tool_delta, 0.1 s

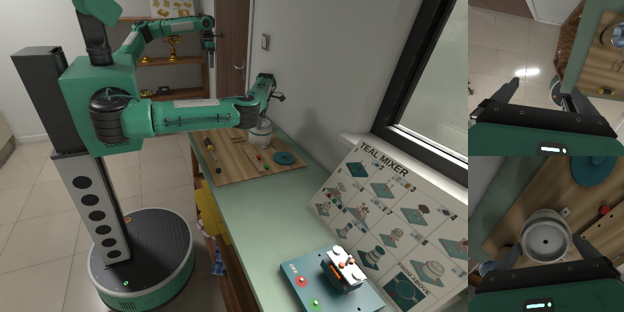R 153 530 1078, 0 100 0, -26 0 -97, 108. L -138 334 1443, 0 100 0, 35 0 -94, 110. Base. Camera 647, 1 57 82, 100 -3 0

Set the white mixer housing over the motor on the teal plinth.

R500500500500500500478 L500500500500500500500 B500500500
